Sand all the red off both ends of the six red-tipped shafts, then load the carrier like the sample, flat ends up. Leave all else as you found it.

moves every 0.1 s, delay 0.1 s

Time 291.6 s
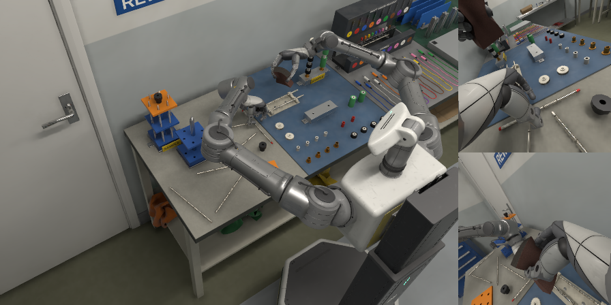C551 R549787582462555425411500546035t513520635i525573636m507571636r489578632e672778575 L528832560511598482416500446009t517467622i518431623m507453580r489457571e488766473

hold
hold
L499499499
hold
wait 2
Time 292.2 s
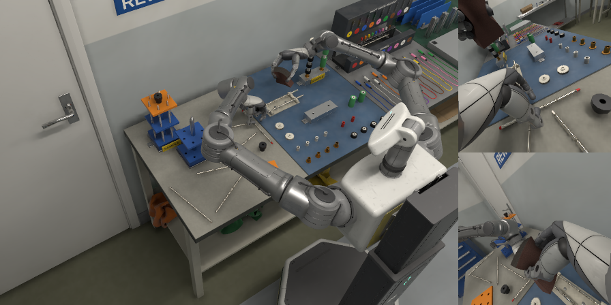C551 R549787582462555425411500546035t513520635i525573636m507571636r489578632e672778575 L527833560511598482416500446009t517467622i518431623m507453580r489457571e488766473

L500507499
L500515500
L501518500
L501515499
L501513499
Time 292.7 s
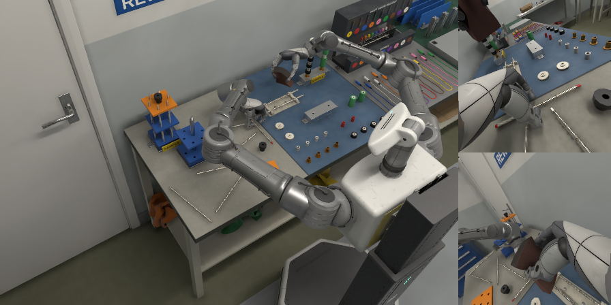C551 R549787582462555425411500546035t513520635i525573636m507571636r489578632e672778575 L527837560511598482416500446009t517467622i518431623m507453580r489457571e488769474

L500510499
L500505499
Lt500498500i500501500
Lt500495499i500505499m500500498r500499498
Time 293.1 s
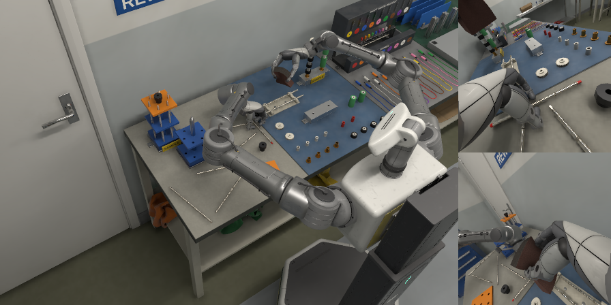C551 R549786581462555425411500546035t513520635i525573636m507571636r489578632e672778575 L527841560511598483416500446009t517467621i518432622m507453580r489457571e488772474

Lt500490498i501509497m500500496r500500497
Lt501486496i502513495r500500497
Lt502480493i504518491m500500497r500500497
Lt502479492i504518490m500500497r500500497
